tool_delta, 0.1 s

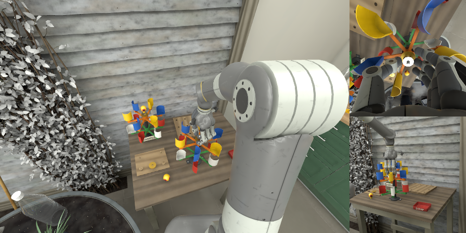R 132 601 503, 0 100 0, 57 0 -82, 30, tips 0 -27 176, 30 25 178, 0 26 178, -30 25 178. Base. Camera 842, 0 68 74, 100 0 0

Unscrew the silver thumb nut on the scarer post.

R500499500500500499483t500504500i500497500m500497500r500497500
